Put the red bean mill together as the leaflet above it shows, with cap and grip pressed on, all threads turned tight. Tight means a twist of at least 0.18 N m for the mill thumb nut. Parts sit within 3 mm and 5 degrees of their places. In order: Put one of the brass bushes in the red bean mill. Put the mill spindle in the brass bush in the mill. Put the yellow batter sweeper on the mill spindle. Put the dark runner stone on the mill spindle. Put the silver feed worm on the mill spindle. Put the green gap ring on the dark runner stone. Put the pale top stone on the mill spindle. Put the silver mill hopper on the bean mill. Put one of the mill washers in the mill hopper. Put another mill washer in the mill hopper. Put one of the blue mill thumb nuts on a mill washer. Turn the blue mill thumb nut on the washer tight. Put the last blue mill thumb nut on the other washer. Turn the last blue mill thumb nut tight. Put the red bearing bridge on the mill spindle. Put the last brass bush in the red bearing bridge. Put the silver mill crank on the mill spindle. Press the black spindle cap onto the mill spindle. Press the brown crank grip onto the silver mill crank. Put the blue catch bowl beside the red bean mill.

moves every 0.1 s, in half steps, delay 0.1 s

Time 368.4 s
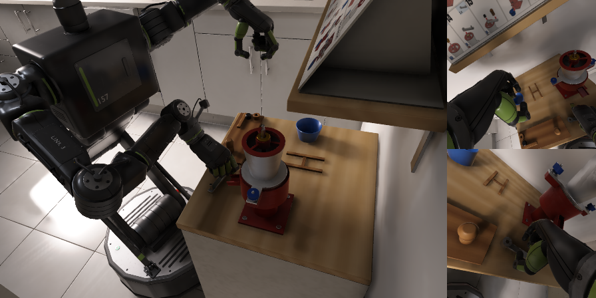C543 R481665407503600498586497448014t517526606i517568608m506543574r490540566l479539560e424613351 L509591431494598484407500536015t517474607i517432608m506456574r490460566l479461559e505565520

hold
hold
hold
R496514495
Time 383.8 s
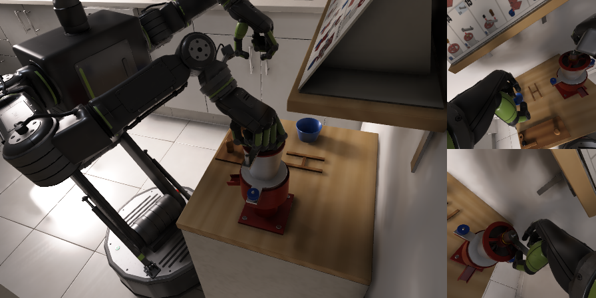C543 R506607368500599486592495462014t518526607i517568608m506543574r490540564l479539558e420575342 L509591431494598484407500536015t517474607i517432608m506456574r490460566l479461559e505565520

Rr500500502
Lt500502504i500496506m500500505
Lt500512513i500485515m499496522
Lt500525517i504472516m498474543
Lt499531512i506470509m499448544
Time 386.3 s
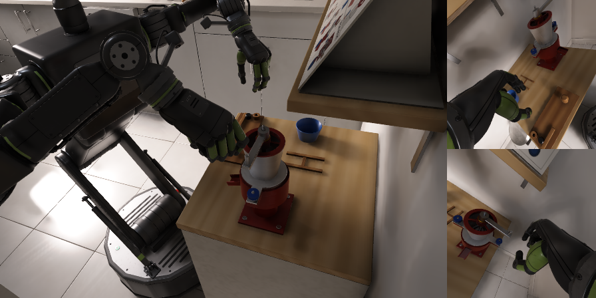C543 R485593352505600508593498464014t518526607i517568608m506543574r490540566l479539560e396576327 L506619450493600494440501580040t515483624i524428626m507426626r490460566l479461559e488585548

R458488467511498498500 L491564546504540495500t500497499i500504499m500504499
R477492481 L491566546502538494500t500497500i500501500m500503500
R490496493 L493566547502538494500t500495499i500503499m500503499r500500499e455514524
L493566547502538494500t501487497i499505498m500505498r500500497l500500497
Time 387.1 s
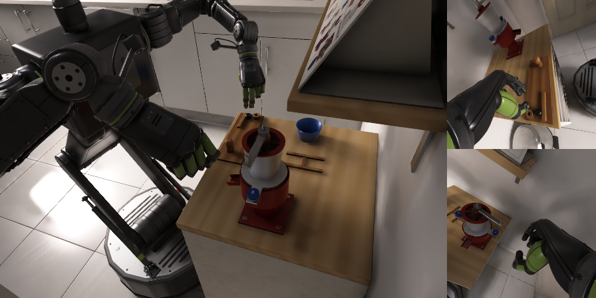C543 R476590345506598516594500465014t518526607i517568608m506543574r490540566l479539560e385578324 L504648470497600499493501600023t515472624i524434625m507433625r490460565l479461559e470590560

L496536526501522496500t500501500
L497518515500514497500
L496506505
hold
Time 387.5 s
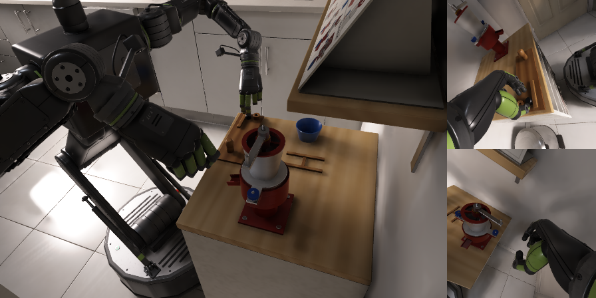C543 R476590345506598516594500465014t518526607i517568608m506543574r490540566l479539560e385578324 L503657476500600499511501599027t515474624i524433625m507432625r490460566l479461560e468590560

L498498499
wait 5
L500498500
hold
hold
hold
L504512495
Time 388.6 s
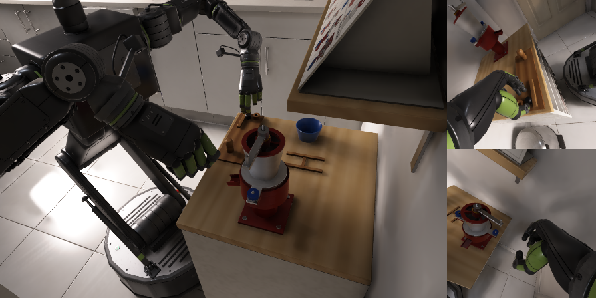C543 R476590345506598516594500465014t518526607i517568608m506543574r490540566l479539560e385578324 L503657476500600499511501599027t515474624i524432625m507432625r490460566l479461560e468590560

L508526493499500502500
L505532494
L500528497e509508494
L497516500e504504498
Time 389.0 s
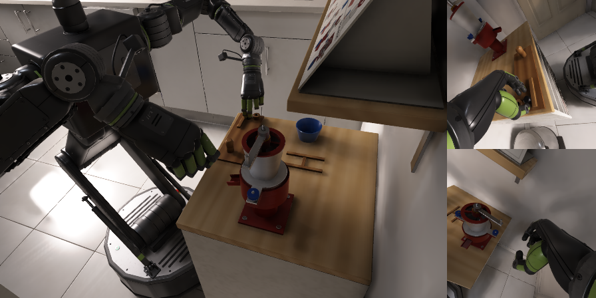C543 R476590345506598516594500465014t518526607i517568608m506543574r490540566l479539560e385578324 L504662475499600498511502599027t515474624i524432625m507432625r490460566l479461560e472589558

Le500500500
hold
Lt500496500i500504500m500505500
hold
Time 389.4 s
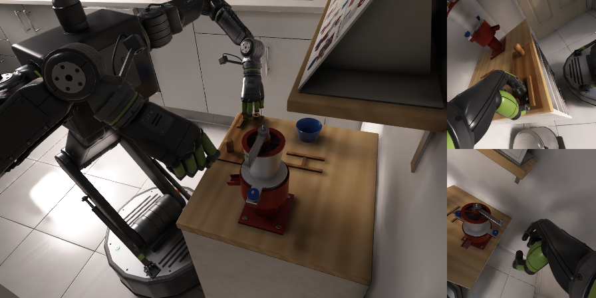C543 R476590345506598516594500465014t518526607i517568608m506543574r490540566l479539560e385578324 L504664475499600498511502599027t515474624i524432625m507432625r490460566l479461560e472590558

L498498499t500496500i500505500m500505500
Lt500496500i500505500m500505500
Li500505500m500505500
Lt500497500i500505500m500505500
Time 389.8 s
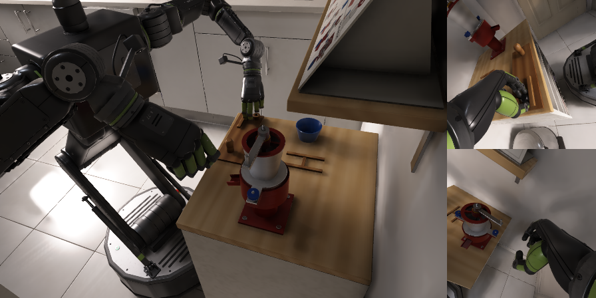C543 R476590345506598516594500465014t518526607i517568608m506543574r490540566l479539560e385578324 L504664475499600498511502599017t515470624i524438625m507438625r490460566l479461560e472590558

Lt500501500i500499500m500505500
Lt500497499i499502499m500501499
Lt501491498i499504499m500502499r500500498l500500498
Lt501490498r500500497
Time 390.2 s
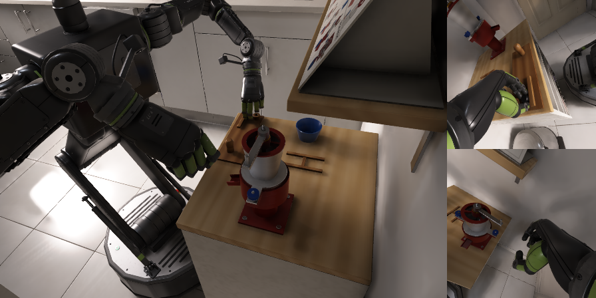C543 R476590345506598516594500465014t518526607i517568608m506543574r490540566l479539560e385578324 L504664475499600498511502599015t515470625i524439625m507442626r490460566l479461560e472590558

Lm499503499r500500497l501500497
Lt500492498i499506498m499504498r500500497
Lr500500497l501499497
Lr500500497
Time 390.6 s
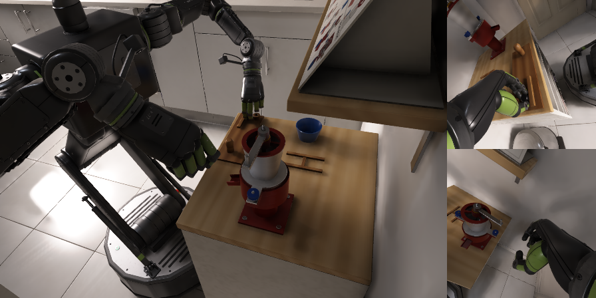C543 R476590345506598516594500465014t518526607i517568608m506543574r490540566l479539560e385578324 L504664475499600498511502599013t515468624i524440626m506441625r490460563l479461557e472590558

hold
L498496499t501491498r500500497l500500498
L498484499l500500498
L498468499t501490497r500499498l500500498
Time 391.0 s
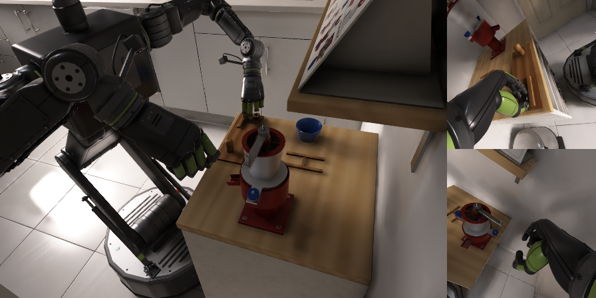C543 R476590345506598516594500465014t518526607i517568608m506543574r490540566l479539560e385578324 L504664475499600498511502599012t515468624i524440626m506442625r490460560l479460554e472590558

L499458492498494499500l500499498
L499450477498488499500r499499499
L502440450500480500500i499506498r499499499
L504432424502476501500i499507498l500499499
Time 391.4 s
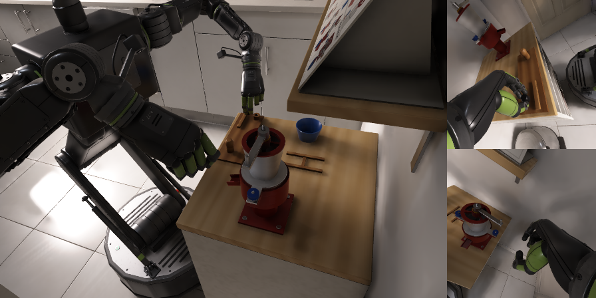C543 R476590345506598516594500465014t518526607i517568608m506543574r490540566l479539560e385578324 L505656473500600498507502600012t515468624i524440626m506442625r490459557l479459552e470590559

L504432409500474500500r500499499
L504432404500474500500m500504499r500499499
L502432405500476500500t501490497r500498499
L502432405500476500500
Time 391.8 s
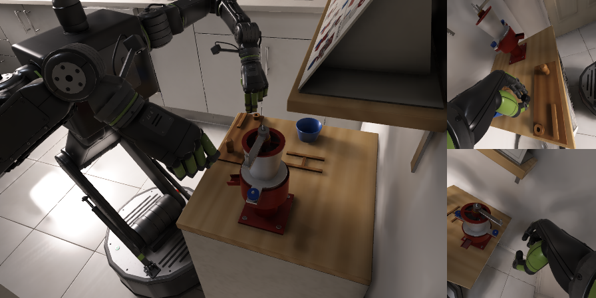C543 R476590345506598516594500465014t518526607i517568608m506543574r490540566l479539560e385578324 L506642455500600499489501599012t515468624i524440626m506442625r490458556l478458551e483587552

L503432408497474500500m500504498
L502432405497474500500e570458415
L502432405500474500500e567452405
L503432408500476500500e556450400
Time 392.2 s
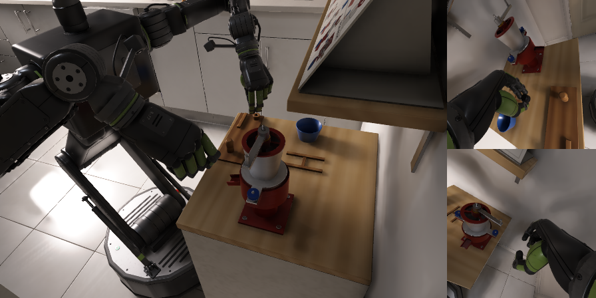C543 R476590345506598516594500465014t518526607i517568608m506543574r490540566l479539560e385578324 L507628435500600498471502596011t515468624i524440626m506442625r490457556l478458551e499581536

Re503506500 L501434407499476502500t501491498m500503499e545450397
L503432408498476499500t501493498i499506498m500502499e534446396
L503430408498474499500
L504432409500476500500
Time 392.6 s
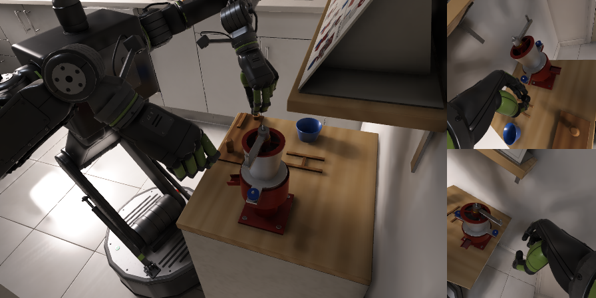C543 R476590345506598516594500465014t518526607i517568608m506543574r490540566l479539560e386579324 L508614415501600499455501589012t515468624i524440626m506442625r490457556l478458551e509570514

L503432411500476500500t502492498
L503432411498476499500
L504432409498476499500e484448397
L505434412500478500500
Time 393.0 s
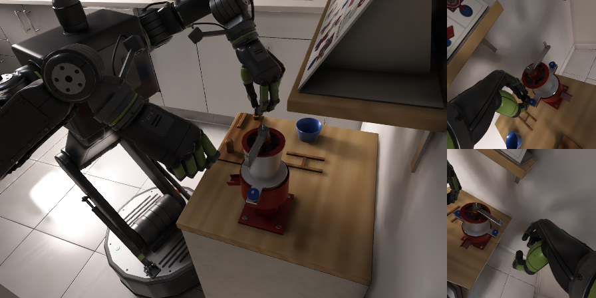C543 R476590344506598516594500465014t518526607i517568608m506543574r490540566l479539560e386579324 L509600395501600499439501579012t515468624i524441626m506442625r490457556l478458551e511559491

L504446424500478500500t501490497i498506498m500503499
L502464440498482499500
L502492467498488499500t502488497i498507498
L501516488498494499500
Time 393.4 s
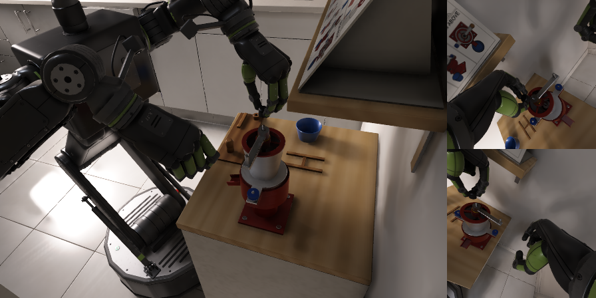C543 R475590344506598516594500465014t518526607i517568608m506543574r490540566l479539560e386579324 L510589378500600499427501569012t515468624i524440626m506442625r490457556l478458551e506551472

L502518501498496499500i499508497
L500508503m500504498
hold
hold
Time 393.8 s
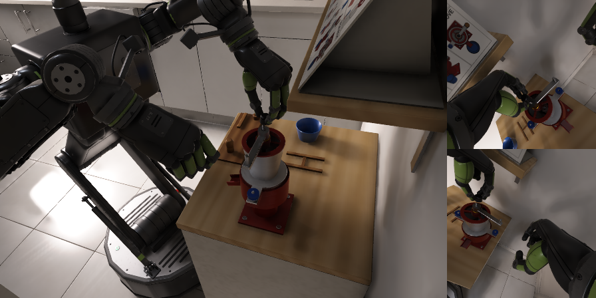C543 R475590344506598516594500465014t518526607i517568608m506543574r490540566l479539560e386579324 L510592376501600499425502566011t515468624i524440626m506442625r490457556l478458551e506552470

hold
hold
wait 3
L499498504
L501498506
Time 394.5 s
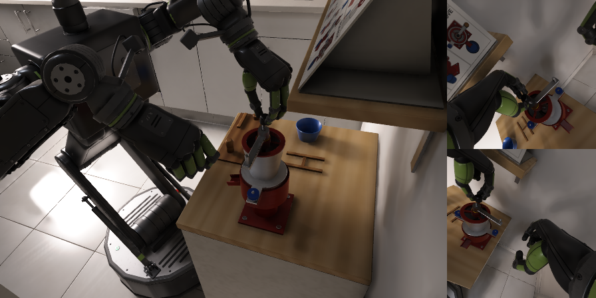C543 R475590344506598516594500465014t518526607i517568608m506543574r490540566l479539560e386579324 L510592376501600499425502566011t515468624i524440625m506442625r490457556l478458551e506552470

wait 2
L498498503
hold
L496502505502500497500
L495506506502500494500
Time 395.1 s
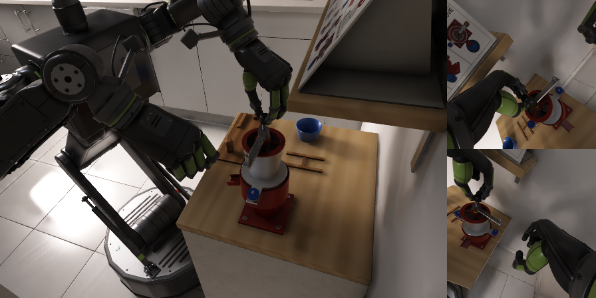C543 R475590344506598516594500465014t518526607i517568608m506543574r490540566l479539560e386579324 L510592377501600499425502566011t515468624i524440625m506442625r490457556l478458551e506552470

L494508505500500493500
L495510506
L496512505500500497500
L499512504501500498500i498508497m500503499
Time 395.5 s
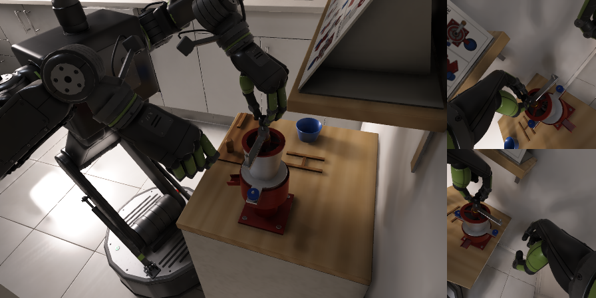C543 R475590344506598516594500465014t518526607i517568608m506543574r490540566l479539560e386579324 L509594377505600499425504566011t515468624i524440625m506442625r490457556l478458551e506552470

L499506502
hold
hold
hold
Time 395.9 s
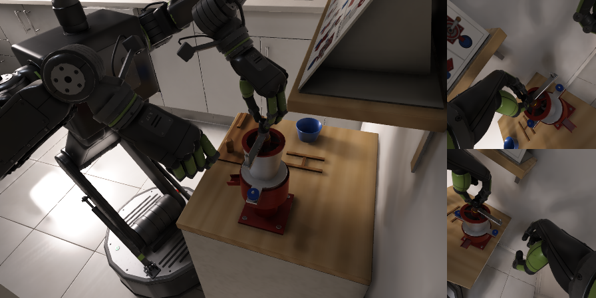C543 R475590344506598516594500465014t518526607i517568608m506543574r490540566l479539560e386579324 L509596377506600500425504566012t515468624i524440625m506442625r490457556l478458551e506553470

L499502504
L500506503t501491498i499506498m500502499
Lt500497500i499502500m500501500
L499500502t500501500i500499500m500499500
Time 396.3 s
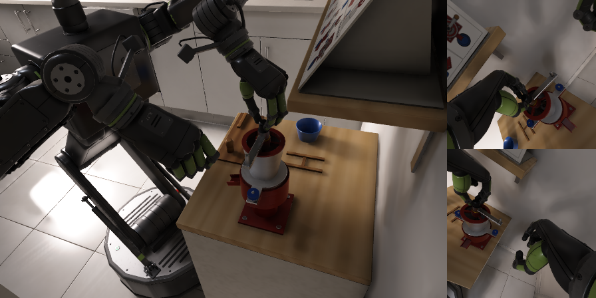C543 R475590344506598516594500465014t518526607i517568608m506543574r490540566l479539560e386579324 L509597378506600500425504566012t515468624i524440625m506442625r490457556l478458551e506553470

Lt500503500i500497500m500497500
Lt500505500i500495500m500495500
Lt500506500i500493500m500490500r500502504l500502504
Lt500503500i500495500m500493500l500501503
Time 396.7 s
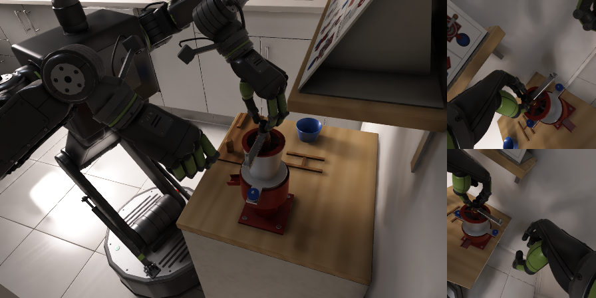C543 R475590344506598516594500465014t518526607i517568608m506543574r490540566l479539560e386579324 L509597377506600500425504566020t515472625i524436626m506438625r490457556l478458551e506553470

Li500498500r500502507l501502506
L498494503r500500504l500501503
L499482502r500500504l500500503
L500470503r500500502l500500502e493484500
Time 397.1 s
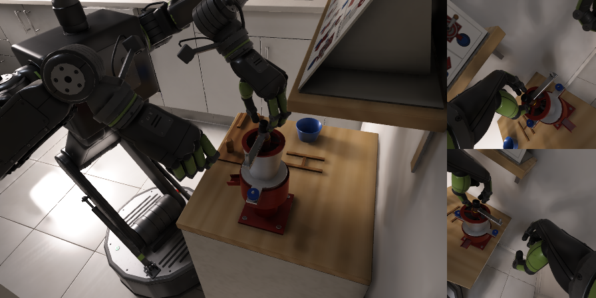C543 R475590344506598516594500465014t518526607i517568608m506543574r490540566l479539560e386579324 L509596378506600500425504566027t515474625i524433626m506432625r490459563l478461556e506553470

L499476502r500500502
L498490503r500500502
Ll501500501
Lt500494500i500506500m500505500r500501501
hold
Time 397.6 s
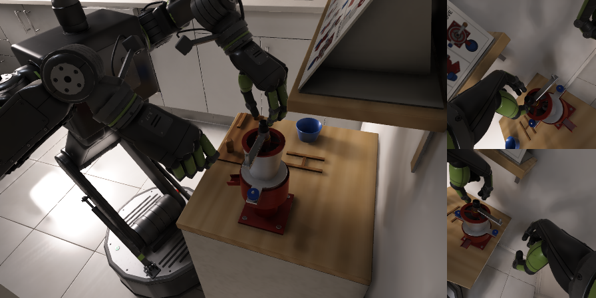C543 R475590344506598516594500465014t518526607i517568608m506543574r490540566l479539560e385579324 L509593377506600500425504566027t515474625i524433626m506432625r490459566l478461558e505551470

Lt500494500i500506500m500505500
Lt500495500i500506500m500505500
Lt500495500i500505500m500505500
Lt500495500m500505500
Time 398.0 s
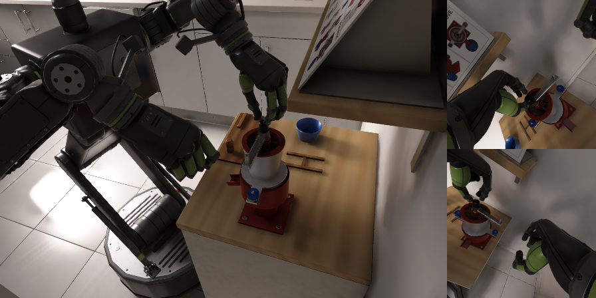C543 R475590344506598516594500465014t518526607i517568608m506543574r490540566l479539560e386579324 L509593378506600500425504566013t515467625i524440626m506438625r490460566l479460559e505551470

Lt500496499i499503499m500502499
Lt501492497i499505498m500503498r500500498l500500499
Lt500499500i500501500m500501500r499500500l500500501
Lt500502501i500499501r500500501
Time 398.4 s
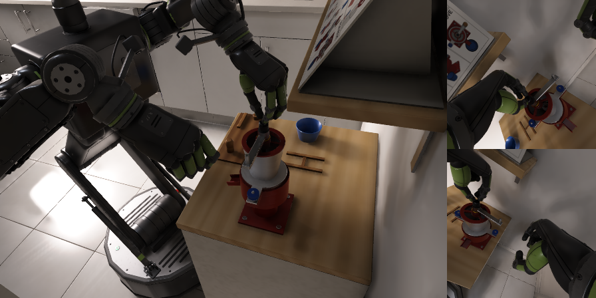C543 R475590344506598516594500465014t518526607i517568608m506543574r490540566l479539560e386579324 L509593378506600500425504566002t515461624i523445625m506443624r490460566l479460559e505551470

Lr500500501
Li500499500
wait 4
L499500504
L498502506
L498506506
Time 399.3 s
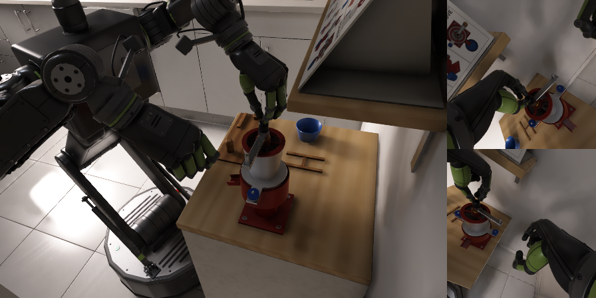C543 R475590344506598516594500465014t518526607i517568608m506543574r490540566l479539560e386579324 L509593378506600500425504566004t515463625i524444625m506444625r490460566l479460560e505551470

L498508506
L499510504
L499512502
L499516502
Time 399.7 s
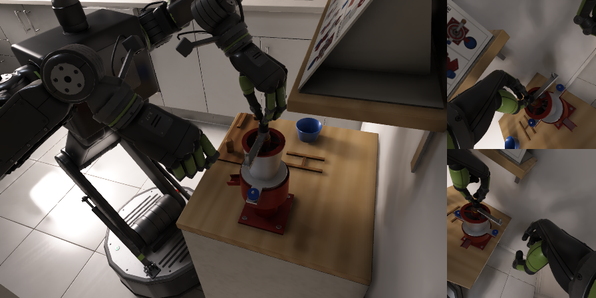C543 R475590344506598516594500465014t518526607i517568608m506543574r490540566l479539560e386579324 L509594378506600499425505566004t515463625i524444625m506444625r490460566l479460560e506552471

L498520503
L499522504
L499526504
L499532504
